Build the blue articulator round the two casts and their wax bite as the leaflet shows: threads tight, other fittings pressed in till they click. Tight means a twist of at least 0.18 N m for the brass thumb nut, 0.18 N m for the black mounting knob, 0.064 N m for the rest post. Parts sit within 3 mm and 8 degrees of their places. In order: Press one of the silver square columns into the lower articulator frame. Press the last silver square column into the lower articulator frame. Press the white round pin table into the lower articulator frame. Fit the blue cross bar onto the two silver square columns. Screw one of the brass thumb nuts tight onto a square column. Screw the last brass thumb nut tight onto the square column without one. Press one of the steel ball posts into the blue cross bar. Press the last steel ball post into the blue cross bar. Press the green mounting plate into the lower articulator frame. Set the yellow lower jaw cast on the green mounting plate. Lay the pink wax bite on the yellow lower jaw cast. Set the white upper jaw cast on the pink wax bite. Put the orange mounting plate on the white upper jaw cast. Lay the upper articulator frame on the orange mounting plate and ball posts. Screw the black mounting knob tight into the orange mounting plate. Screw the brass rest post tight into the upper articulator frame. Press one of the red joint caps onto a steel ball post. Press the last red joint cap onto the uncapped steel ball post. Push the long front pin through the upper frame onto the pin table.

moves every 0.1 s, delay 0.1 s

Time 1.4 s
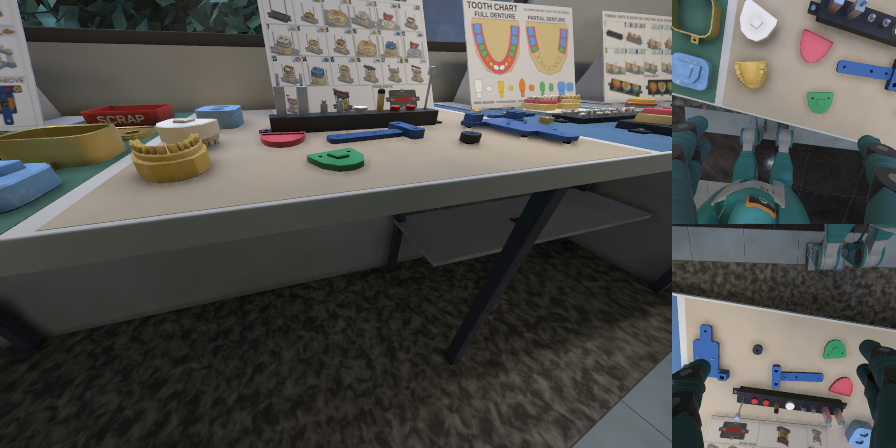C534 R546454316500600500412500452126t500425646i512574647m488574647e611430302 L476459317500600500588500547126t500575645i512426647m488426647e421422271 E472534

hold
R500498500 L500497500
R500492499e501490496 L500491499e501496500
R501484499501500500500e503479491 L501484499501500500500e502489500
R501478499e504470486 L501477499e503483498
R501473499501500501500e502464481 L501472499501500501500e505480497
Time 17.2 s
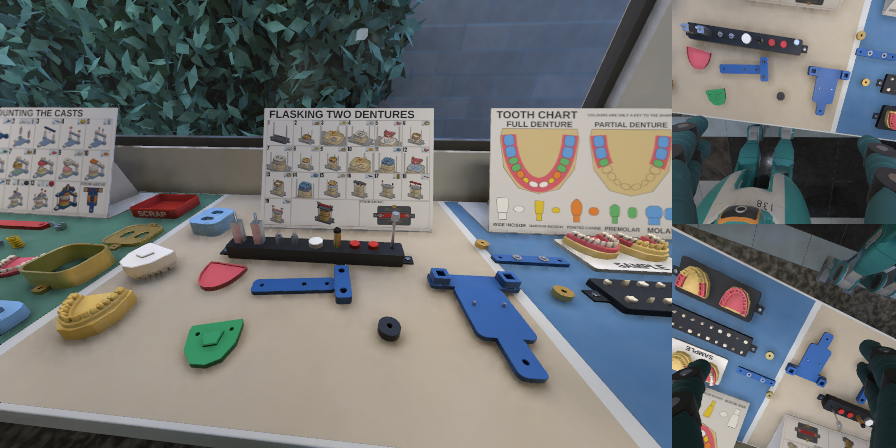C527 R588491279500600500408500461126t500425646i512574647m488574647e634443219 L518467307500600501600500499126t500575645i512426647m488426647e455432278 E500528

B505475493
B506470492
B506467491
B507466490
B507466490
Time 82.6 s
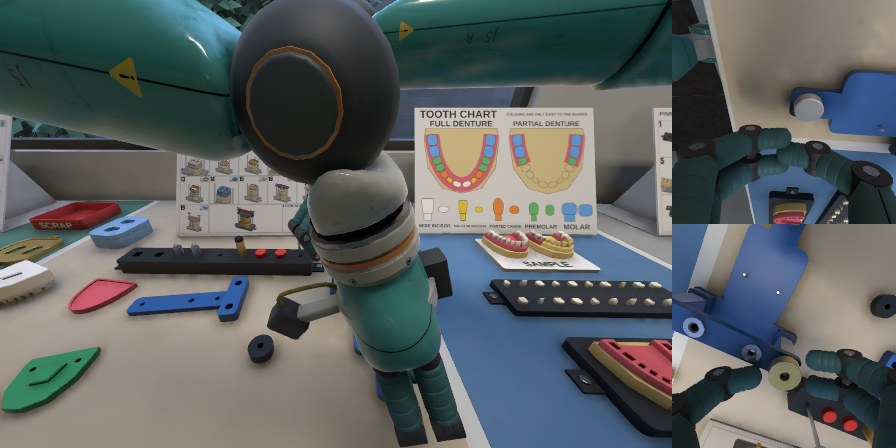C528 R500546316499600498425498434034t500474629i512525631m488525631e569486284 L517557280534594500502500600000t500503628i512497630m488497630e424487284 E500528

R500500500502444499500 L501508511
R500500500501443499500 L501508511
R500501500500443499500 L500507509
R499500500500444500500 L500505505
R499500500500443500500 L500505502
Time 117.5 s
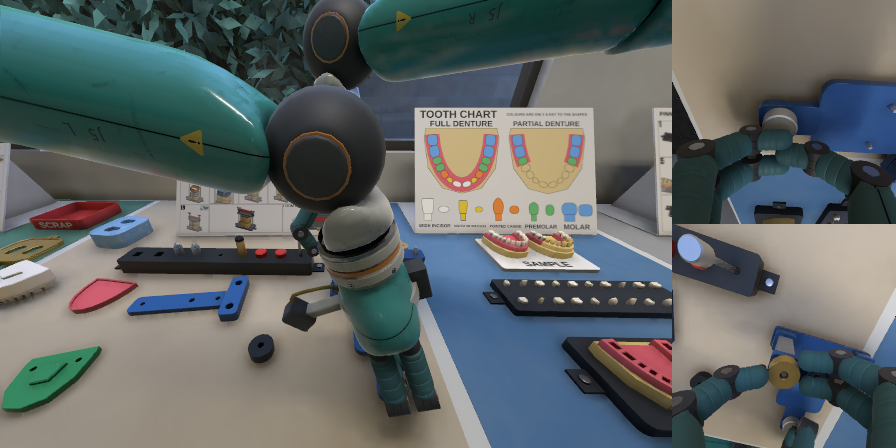C528 R500546315500600500594500535021t500479630i512517630m488518631e568480285 L517563285534594500502500600000t500502627i512498628m488498630e425490284 E500528

Ri500495500m500495500
Ri500495500m500501500
hold
Rt500504499i500499499m500498499
Rt500509497i500496497m500493497
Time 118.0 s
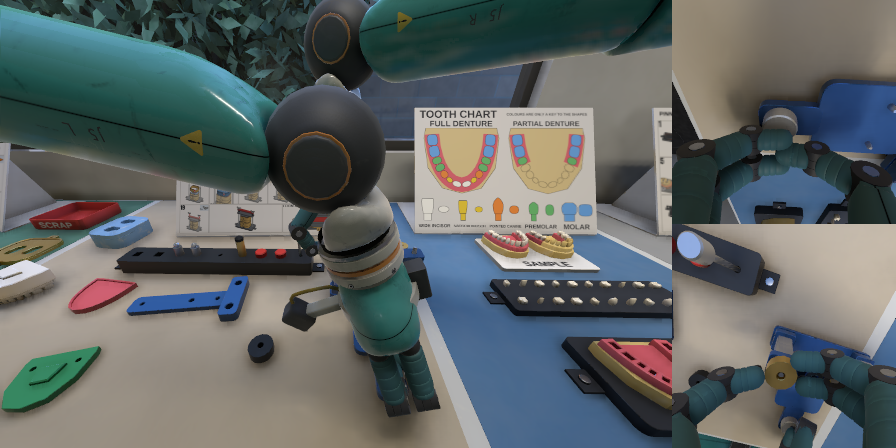C528 R500546315500600500594500535021t500477629i512513631m488516631e568480285 L517563285534594500502500600000t500502627i512498628m488498630e425490284 E500528

hold
R500500500500505500500t500508497i500494497m500493497
R500501500500516500500t500508496i500493496m500492496
R501501500500525500500t500509496i500492496m500491496
R501501499500528500500t500510495i500492495m500490495
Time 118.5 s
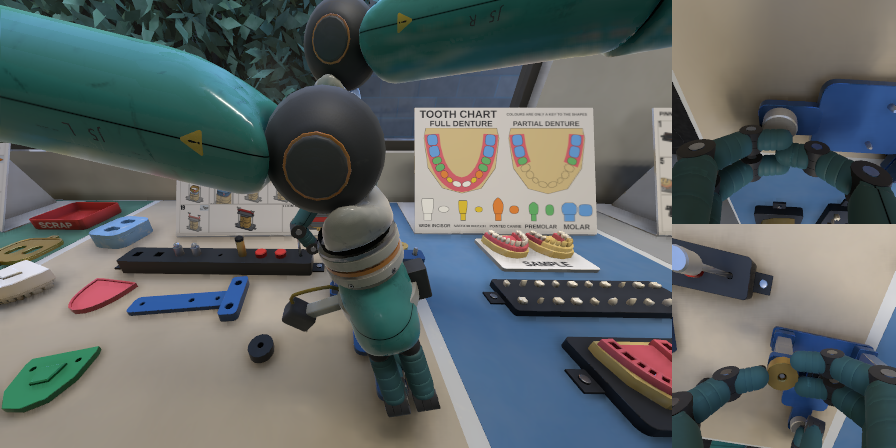C528 R500547316500600500599500514017t500480629i512512630m488516631e568480285 L517563285534594500502500600000t500502627i512498628m488498630e425490284 E500528

R501501499500529500500t500511495i500492495m500488494
R501501498500530500500t500512494i500492495m500487493
R501501498500530500500m500486493
R500501497500530501500t500514494i500493496m500484493
R500500497500525501500i500495497
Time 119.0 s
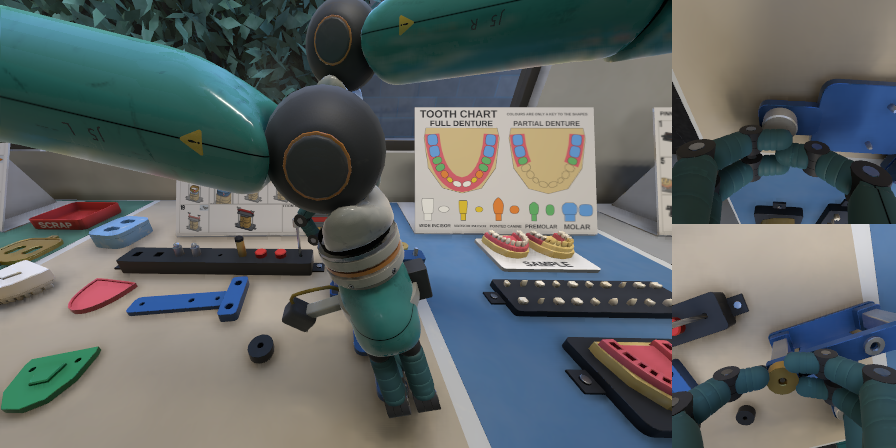C528 R501547316500600501592500461015t500480629i512507629m488516631e569481285 L517563285534594499502500600000t500502627i512498628m488498630e425490284 E500528

R499500497500514500500
hold
Rt500513493i500497498m500483491
hold
R500500500
hold
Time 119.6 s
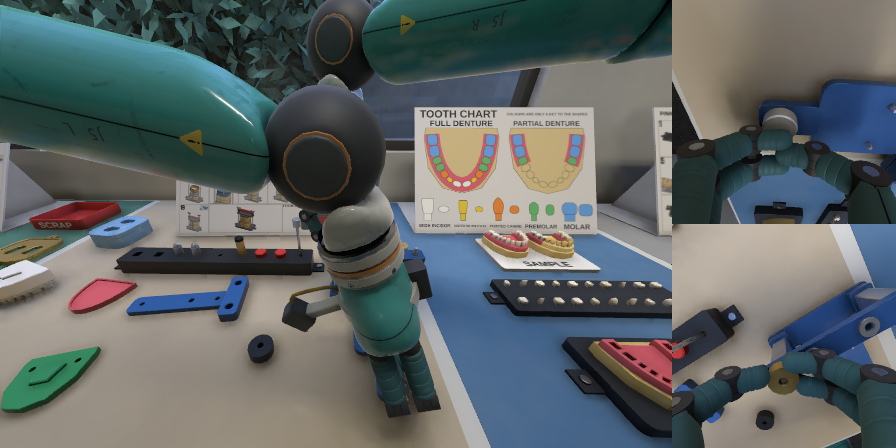C528 R501547316500600501587500450014t500481629i512507629m488517632e569482285 L517563285534594499502500600000t500502627i512498628m488498630e425490284 E500528

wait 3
R500500500
Ri500498499m500482490
hold
hold
Rt500508495i500499499m500489494
Rt500501499i500499500m500498499
Rt500499500i500501500m500501500
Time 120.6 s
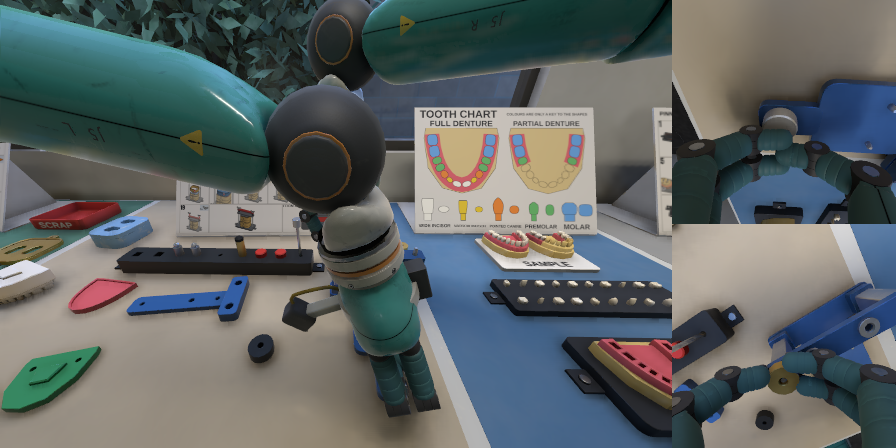C528 R501547316500600500587500451014t500480629i512507629m488517632e569482285 L517563285534594500502500600000t500502627i512498628m488498630e425490284 E500528

Rt500497500i500503500m500503500
Rt500496500i500505500m500504500
Rt500494501i500510500m500506500
Rt500494500i500517500m500506499
Rt500498500i500514501m500504499
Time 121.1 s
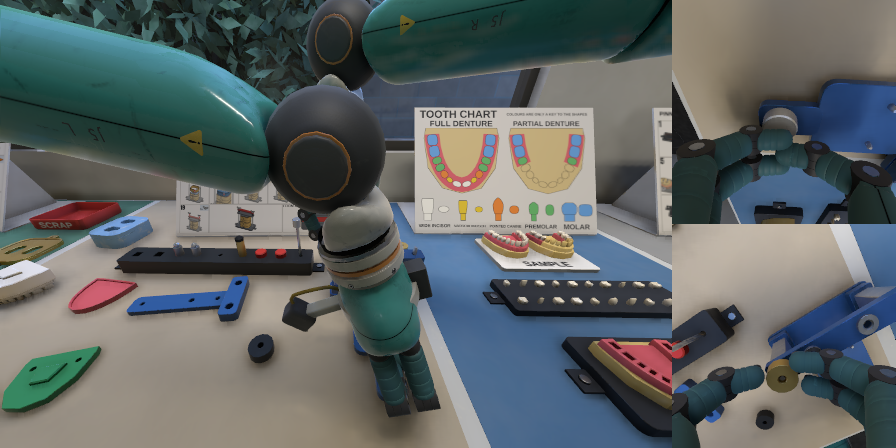C528 R501547316500600500587500450032t500473630i512520629m488524631e569482285 L517563285534594500502500600000t500502627i512498628m488498630e425490284 E500528

Ri500508501
Ri500502501
hold
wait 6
R500488499i500501500
R503478501
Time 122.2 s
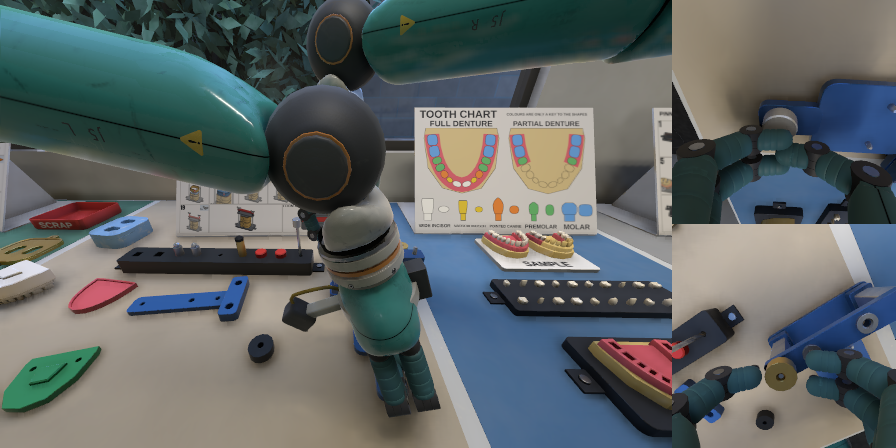C528 R501546316500600500587500450034t500474630i512525631m488525631e569481285 L517563285534594500502500600000t500502627i512498628m488498630e425490284 E500528

R516479514500496500500
R532488528499492500500 Li500504499
R540494537499490500500
R543498540500490500500
R544503541500490500500
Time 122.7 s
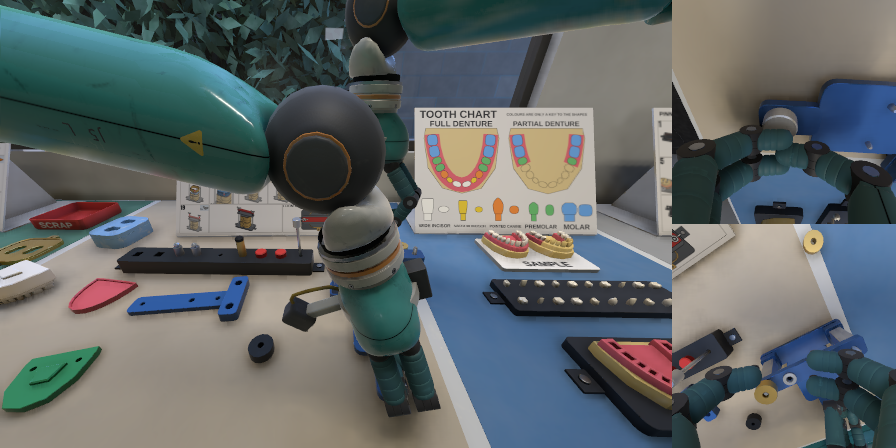C528 R517538330500600500593500462034t500474630i512525631m488525631e576476284 L517563285534594500502500600000t500502627i512498628m488498630e425490284 E500528

R543508540500489500500
R537519534500489499500
R529528526500490499500
R518532516501492499500
R508529508501494500500
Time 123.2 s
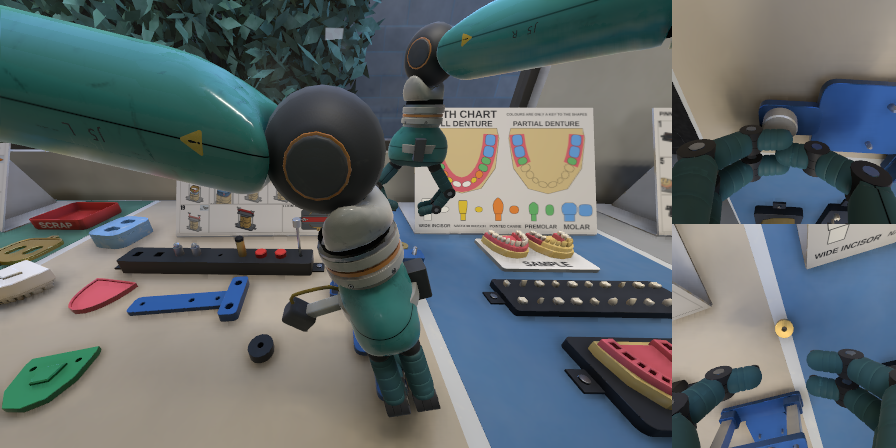C528 R533547346500600499598500478034t500474630i512525631m488525631e574481284 L517563285534594500502500600000t500502627i512498628m488498630e425490284 E500528

R503519503
hold
hold
hold
Lm500504497
R499502500
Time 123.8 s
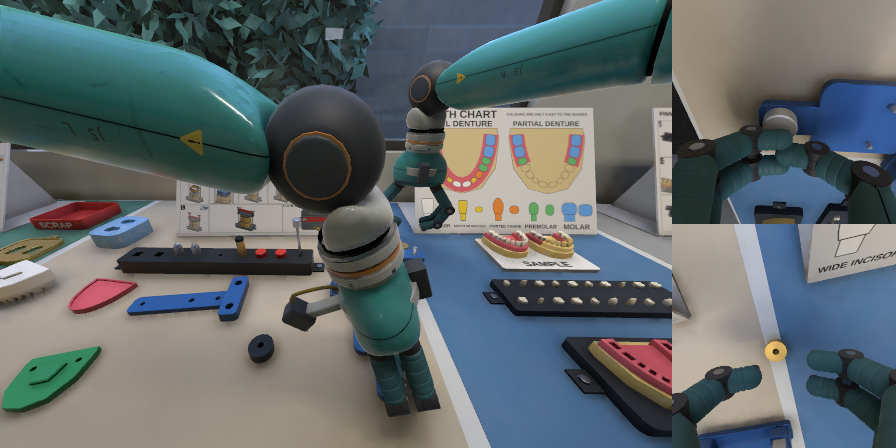C528 R535554347499600500598500482034t500474630i512525631m488525631e574484284 L517563285534594500502500600000t500502627i512498628m488498630e425490284 E500528

R496510499500499499500
R493519499 Lm500505497
R493524499
R495525500501500500500 Li500504499
R498522500
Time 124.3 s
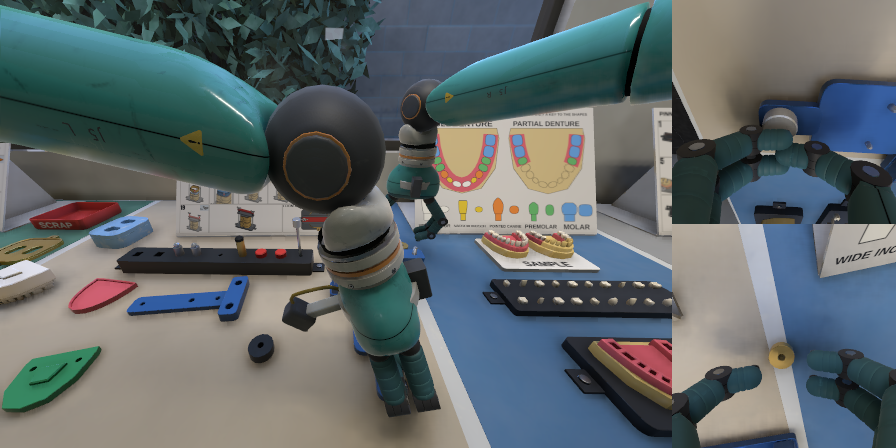C528 R532562346500600499599500483034t500474630i512525631m488525631e569488283 L517563285534594500502500600000t500502627i512498628m488497629e425490284 E500528

R500516500
R500508500
hold
hold
Rt500504500i500497500m500496500
Rt500505500i500495500m500495500
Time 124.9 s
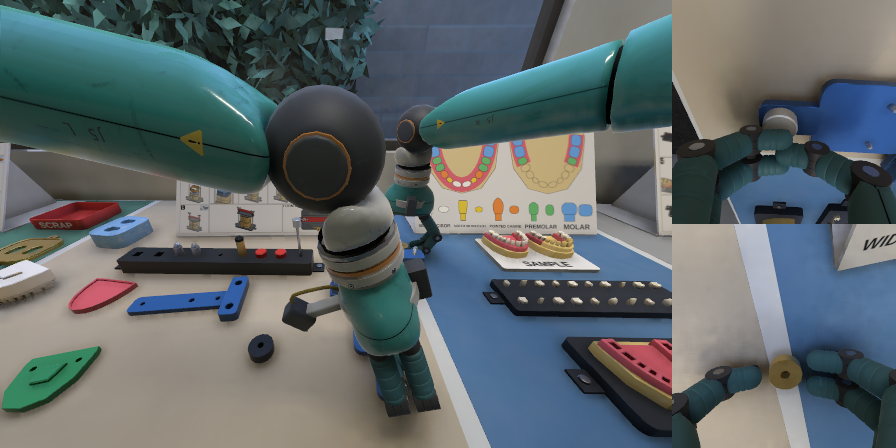C528 R532568346500600500599500483034t500474630i512525631m488525631e568491283 L517563285534594500502500600000t500502627i512498628m488497629e425490284 E500528

Ri500495500m500495500
Rt500503500i500495500m500495500
Rt500502500i500495500m500495500
Rt500502500i500495500m500495500
Rt500503500i500495500m500495500
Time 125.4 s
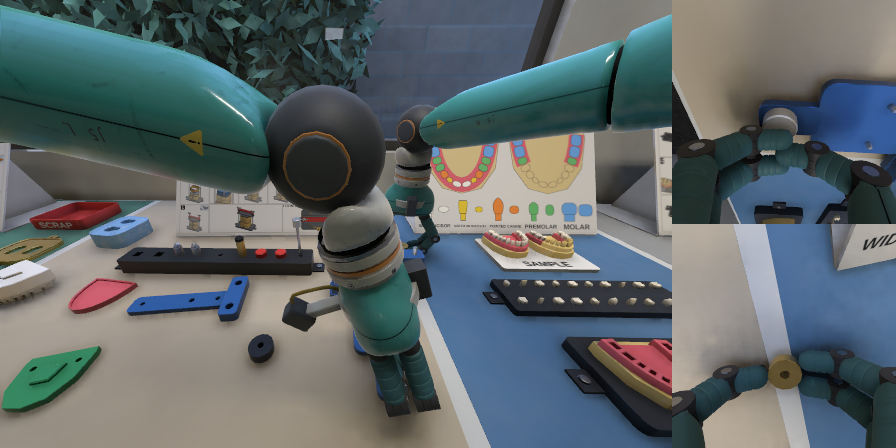C528 R532568346500600500599500483021t500479630i512518631m488517631e568491283 L517563285534594500502500600000t500502627i512498628m488497629e425490284 E500528

Rt500499500i500501500m500495500
Rt500500499i500499499m500499499
Rt500503497i500497498m500498498
Rt500506497i500495498m500497498
hold
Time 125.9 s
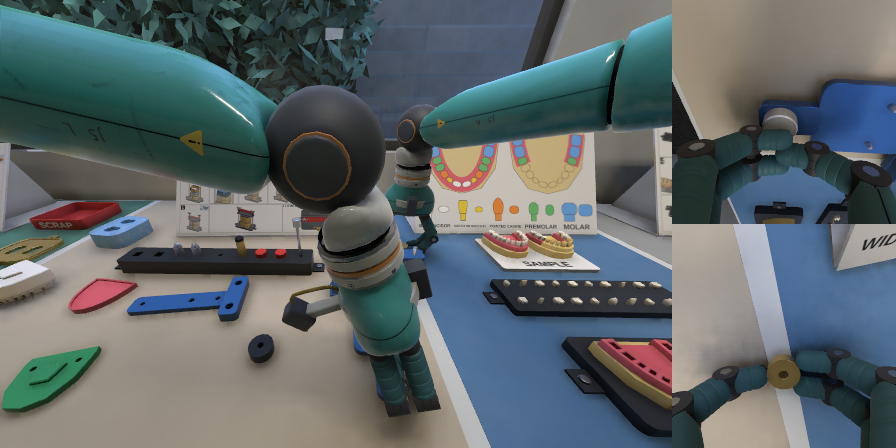C528 R532568346500600500599500483019t500480629i512517630m488514630e568491283 L517563285534594500502500600000t500502627i512498628m488497629e425490284 E500528

Rm500496498
Ri500495498
hold
hold
hold
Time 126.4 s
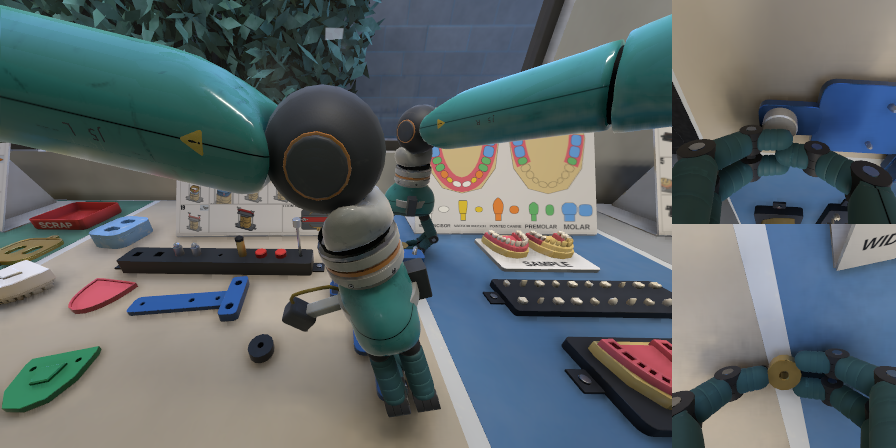C528 R532568346500600500599500483017t500481629i512516630m488514630e568491283 L517563285534594500502500600000t500502627i512498628m488497629e425490284 E500528

hold
R500490501
R499479501500498500500
R499469501500487500500
R500464500499474500500
R500462498499462501500
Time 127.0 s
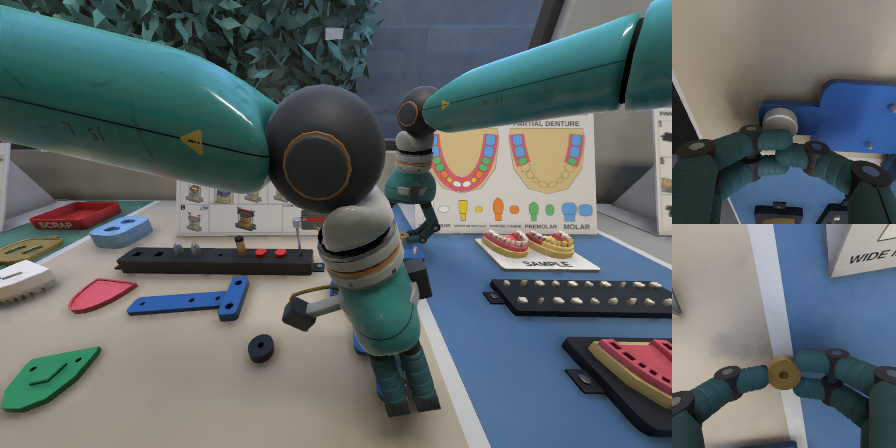C528 R532557346500600501600500496017t500481629i512516630m488514630e572484284 L517563285534594500502500600000t500502627i512498628m488497629e425490284 E500528

R499463494499455501500t500505498
R498467488499452500500t500506498i500495498m500496498
R497470482499450501500t500507497i500494498m500495498
R496477475499450501500
R495485469500451501500
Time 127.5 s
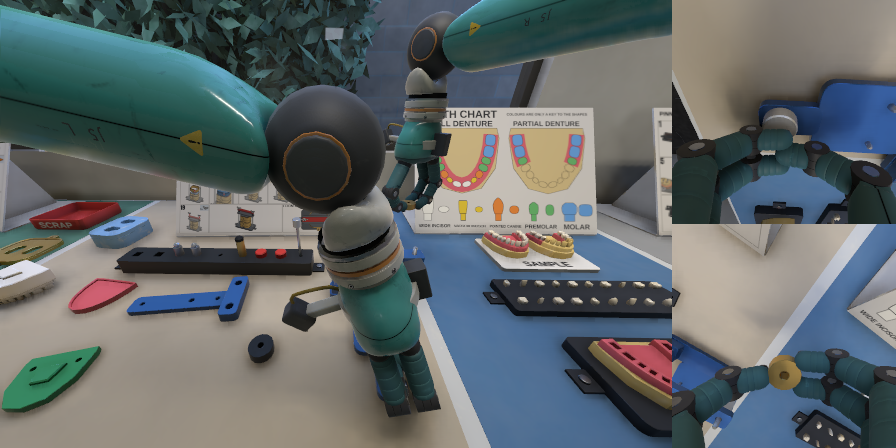C528 R531539340499600500567501574017t500481629i512516630m488514630e582475283 L517563285534594500502500600000t500502627i512498628m488497629e425490284 E500528

R494493466500450501500i500493497
R494498465500451501500
R494503464500451501500
R495506466500453501500
R496512476499465501500
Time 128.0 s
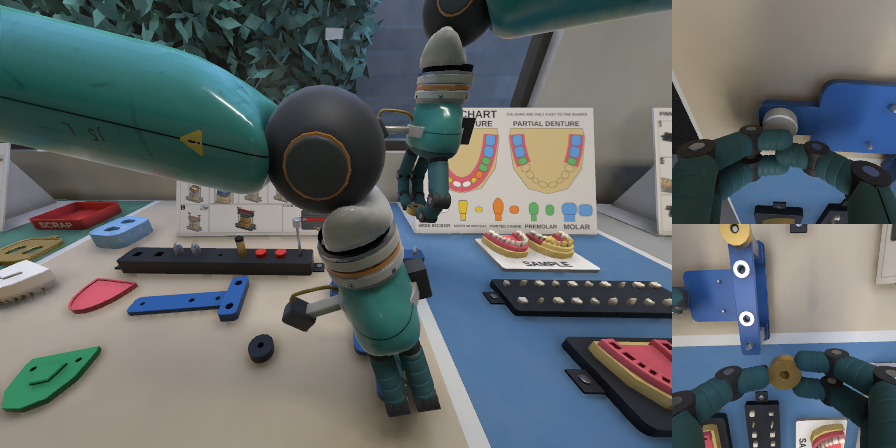C528 R528537321497600500481499598017t500481629i512516631m488514630e593474278 L517563285534594500502500600000t500502627i512498628m488497629e425490284 E500528

R498517487499479500500
R499513495500490500500t500505498i500494497m500496498
Rt500504499i500495498m500497499
hold
Rt500505498
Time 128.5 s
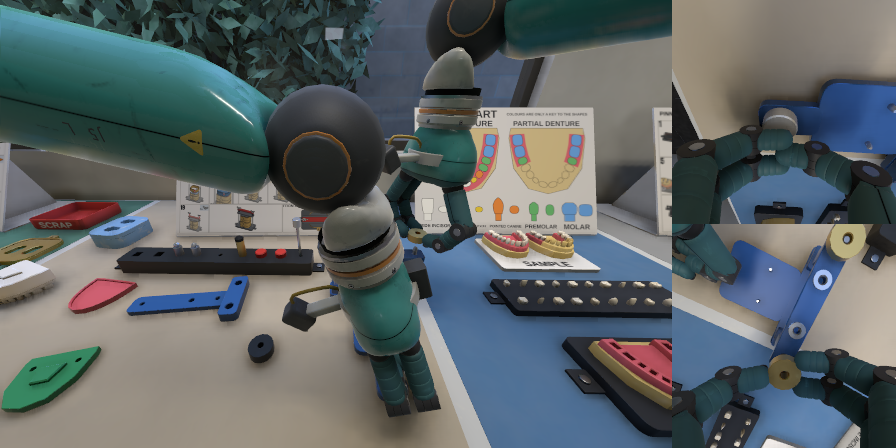C528 R527542315497600500454499589017t500481630i512516631m488514630e593476278 L517563285534594500502500600000t500502627i512498628m488497629e425490284 E500528

hold
R500501501499500501500
R500502501498500502500
R500503500498501503500
R501503500498500504500
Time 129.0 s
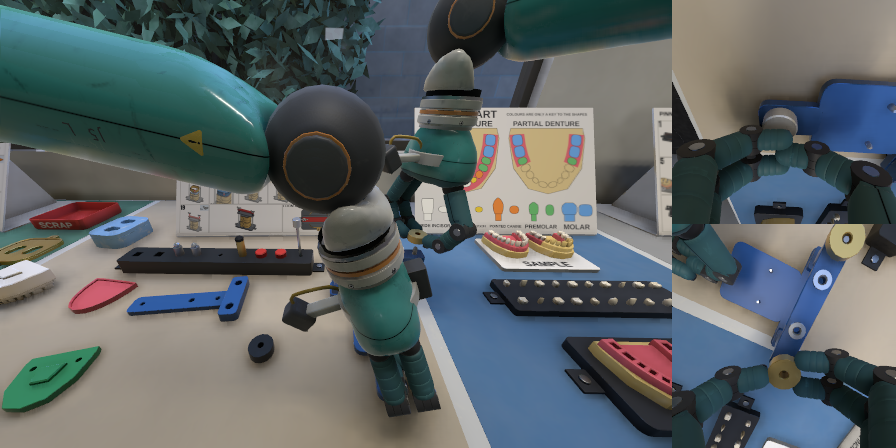C528 R527543315494600497455500589017t500481630i512516631m488514631e594477277 L517563285534594500502500600000t500502627i512498628m488497629e425490284 E500528

R501504500498500504500
R500505501499500503500
R500505500
R500504500
R500504500
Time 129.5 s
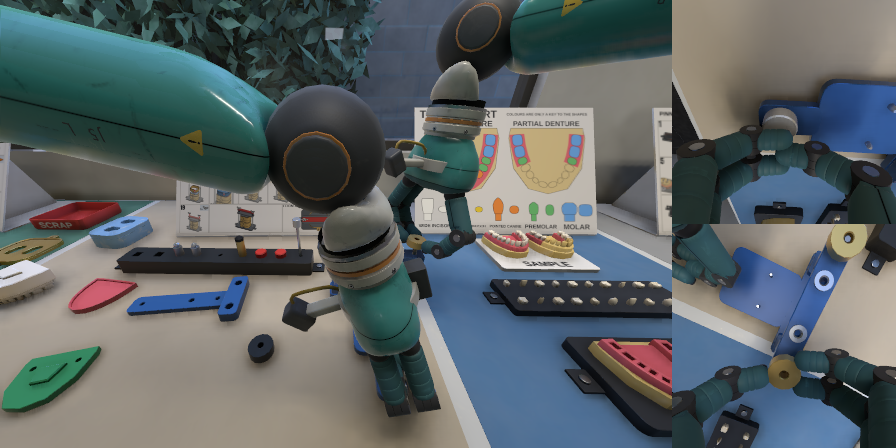C528 R527545315490599496455499589017t500481630i512516631m488514631e595479277 L517563285534594500502500600000t500502627i512498628m488497629e425490284 E500528

R500505500
R500505500
hold
hold
hold
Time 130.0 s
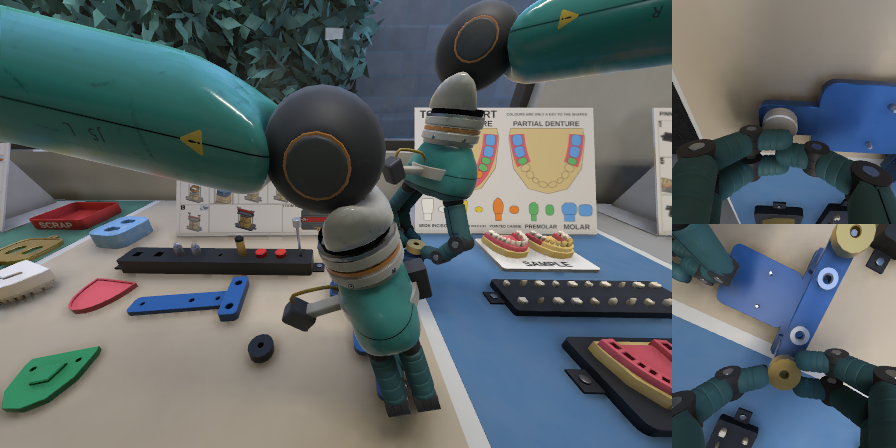C528 R527546315490599496455499589017t500481630i512516631m488514630e595480276 L517563285534594500502500600000t500502627i512498628m488497629e425490284 E500528

R500501501500504500500
R500501500500523500500t500507496i500493496m500495498
R500501500500543500500t500510495i500491495m500493497
R500501500500553500500t500509495
R499500500500555500500t500509495
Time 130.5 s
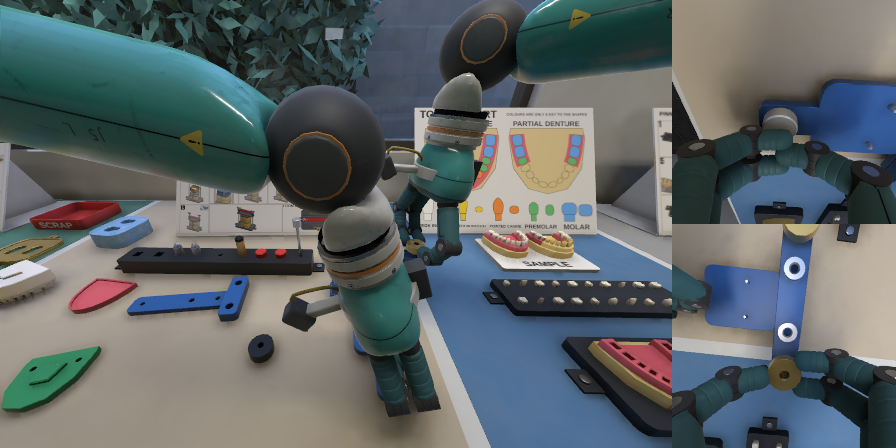C528 R527547315490599501507499600016t500481629i512516630m488513630e597480276 L517563285534594500502500600000t500502627i512498628m488497629e425490284 E500528

R499500500500555500500t500511495i500490495m500492497
R499500500500554500500t500512494i500489494m500491496
R499500500500554500500
R499500500501555500500
R499500501501556500500
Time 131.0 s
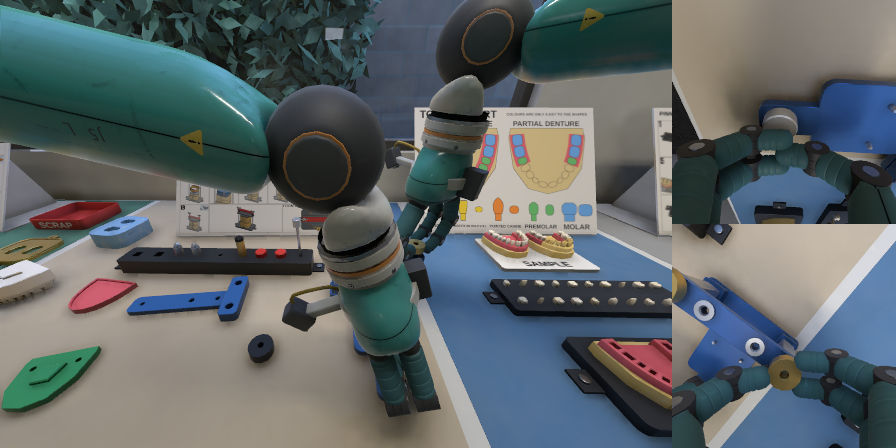C528 R527547315497599510593499537016t500482629i512516630m488513630e596482276 L517563285534594500502500600000t500502627i512498628m488497629e425490284 E500528

R499500501500555500500
R499500501500555500500
R499500501501555500500
R500500501501555500500
R500500501500555500500
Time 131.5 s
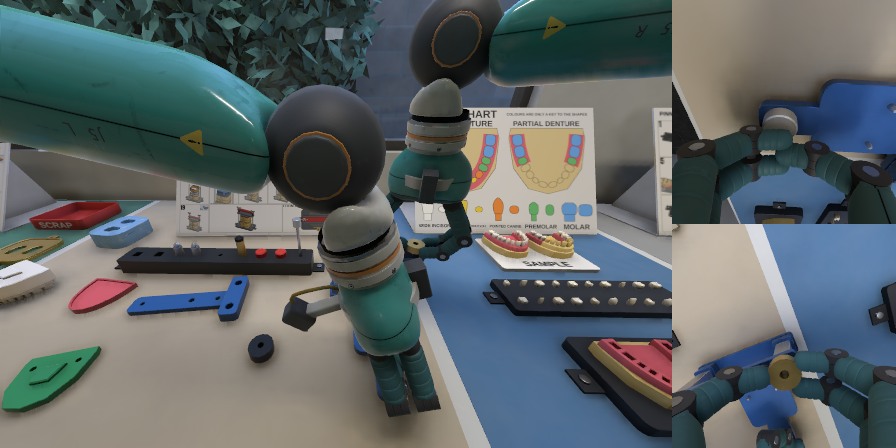C528 R527547316507599508580499440016t500482629i512516630m488513630e591485278 L517563285534594500502500600000t500502627i512498628m488497629e425490284 E500528

R500501501500555500500
R500501501501555500500
R500500501501555500500
R501500501500555500500
R501501501500555500500
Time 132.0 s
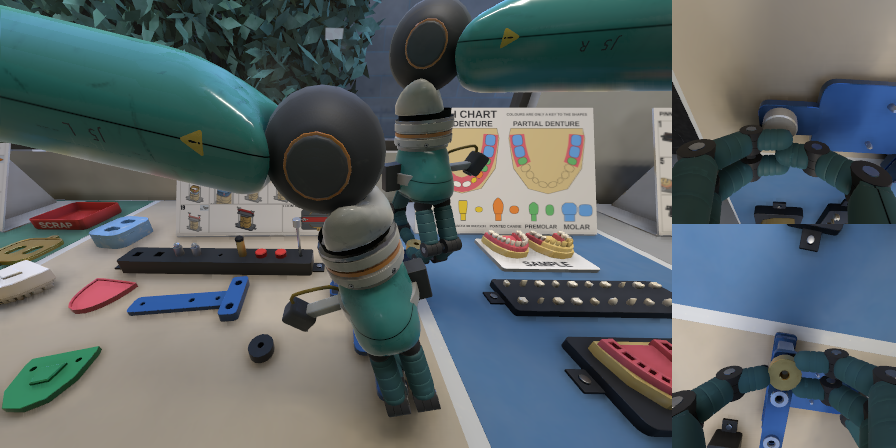C528 R527547316511599499500499400016t500482629i512516630m488513630e586489279 L517563285534594500502500600000t500502627i512498628m488497629e425490284 E500528

R501501501500555499500
R500501500500554499500
R500501500500555500500
R501501500501555500500
R501501500501555500500
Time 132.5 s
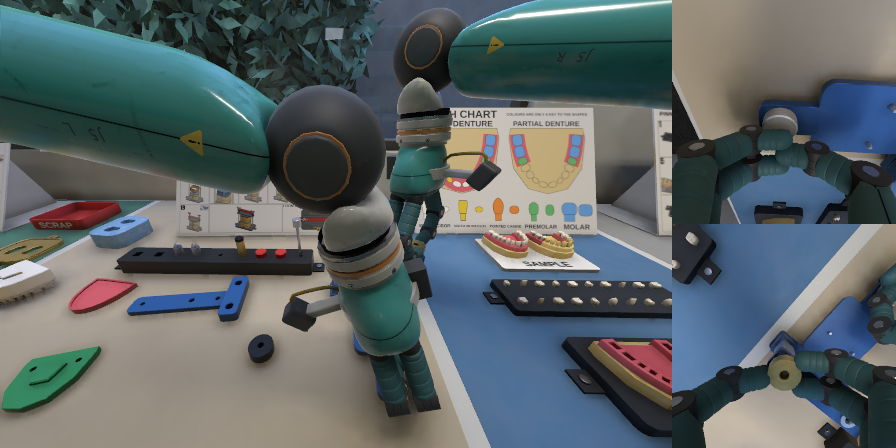C528 R527547316505599490414499448016t500482629i512516630m488513630e585494278 L517563285534594500502500600000t500502627i512498628m488497629e425490284 E500528

R501501500500555500500
R500501500500551500500
R500501500500532500500
R500500500500511500500
hold
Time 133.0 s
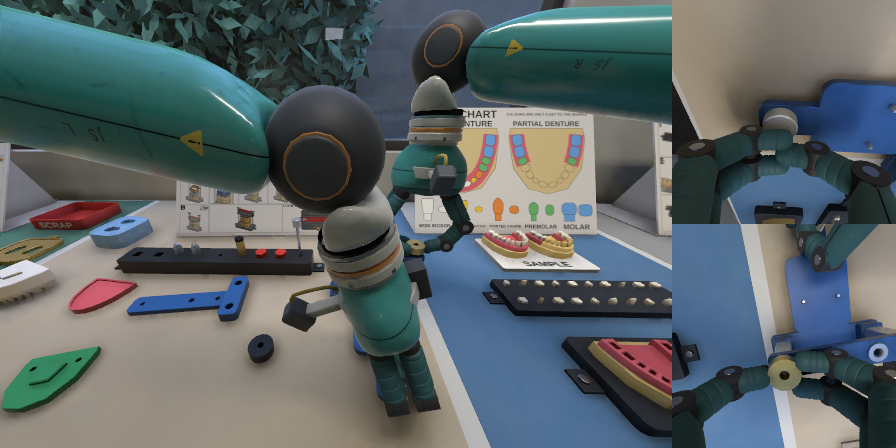C528 R527547316498599489401499515016t500482629i512516630m488513630e587497276 L517563285534594500502500600000t500502627i512498628m488497629e425490284 E500528

Rt500511494m500493497
R500501500500500500500t500508496i500491495m500495498
Rt500505497i500494497m500496499
Rt500501500i500498500m500499500
Rt500499500i500501500m500501500
Rt500498500i500503500m500502500
R500501500t500497500i500504500m500503500
Rt500496500i500505500m500507500
Rt500494500i500506500m500511500
Rt500497500m500508500
